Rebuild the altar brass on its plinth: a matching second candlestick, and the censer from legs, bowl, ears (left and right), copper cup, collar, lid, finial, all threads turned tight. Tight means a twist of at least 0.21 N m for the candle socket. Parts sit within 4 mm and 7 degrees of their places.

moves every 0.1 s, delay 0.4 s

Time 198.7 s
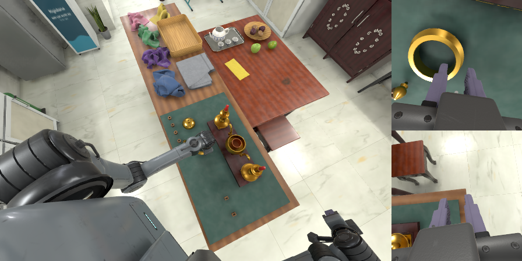C568 R632666228550582526546500411027e526650178 L511726308500600500540500408030e436650263

L500518499
L500521500
L501517500
L501510500500500500470
L500505500
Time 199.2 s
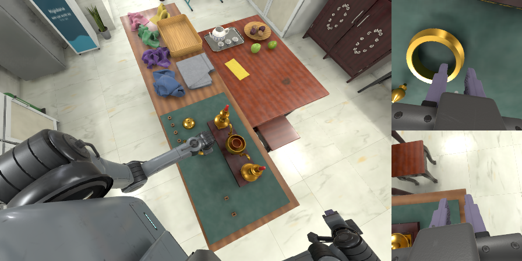C568 R632666228550582526546500411027e526650178 L511728308500600500540500408030e436650263

L500502500
hold
L500500500
hold
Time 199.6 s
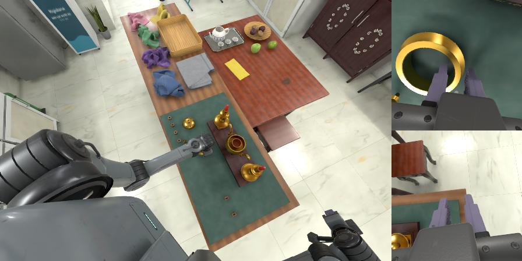C568 R632666228551582526546500411027e526650178 L511735308500600500540500408030e438650264

hold
hold
hold
L500493500
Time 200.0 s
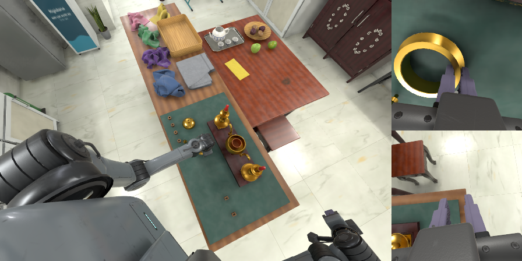C568 R632666228550582526546500411027e526650178 L511736308500600500540500408011e439650265

L502484500
L510472500501502500500
L517461499501506500500
L523454499500510500500
L527453499500513500500
L530453499500515500500
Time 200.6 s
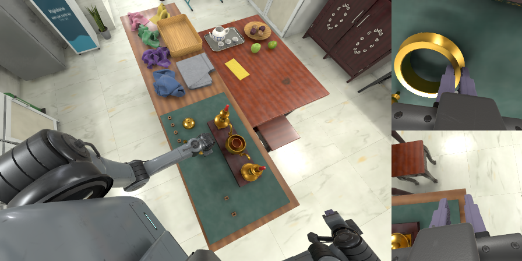C568 R632666228550582526546500411027e526650178 L511733308500600499540499408011e438650264

L532455498500515500500
L537460498501514500500
L543469497501514500500
L546485497500514500500
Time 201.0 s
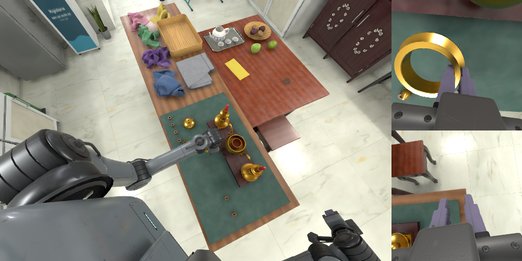C568 R632666228550582526546500411027e526650178 L521714307500600499527500404011e441650265

L547499497500513500500
L540508497501509500500
L530510498501506500500
L517510499
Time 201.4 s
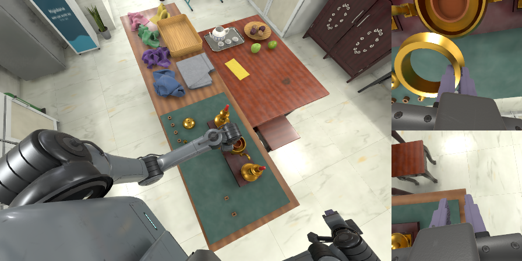C568 R632666228551582526546500411027e526650178 L537698306500600500505500400011e455647270

L508508500
L502504501
hold
L500499501
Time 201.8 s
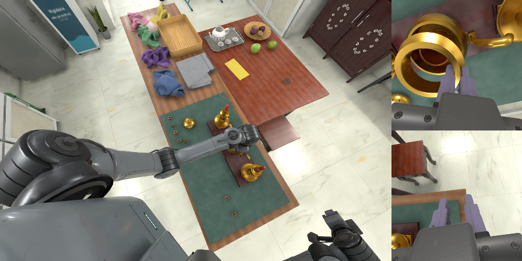C568 R632666228551582526546500411027e526650178 L554700305499600499489499401011e470641275

hold
hold
L500499500
L500500500
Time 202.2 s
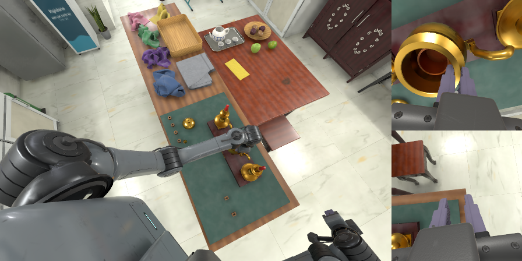C568 R632666228550582526546500411027e526650178 L556702305499600500489499401011e472640276

L500504500502500499500
L501508501
L500509500
L501507501
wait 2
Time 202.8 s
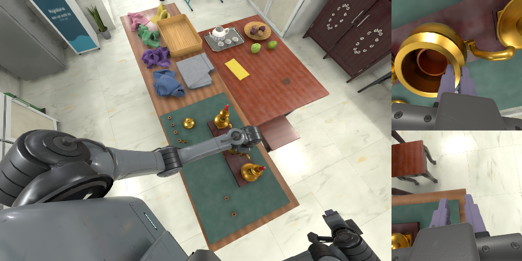C568 R632666228550582526546500411027e526650178 L556703305500600500489500401011e471640276

L500500500
hold
L500501500500500500511
hold
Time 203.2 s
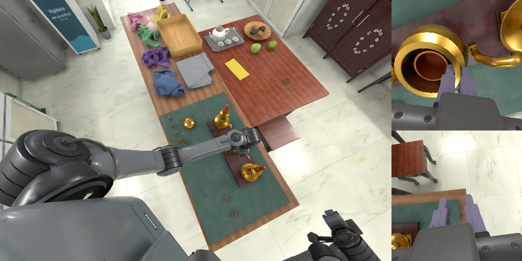C568 R632666228550582526546500411027e526650178 L557706305500600501489501401011e471640276

hold
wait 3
L500499500
L499494500
L497487501
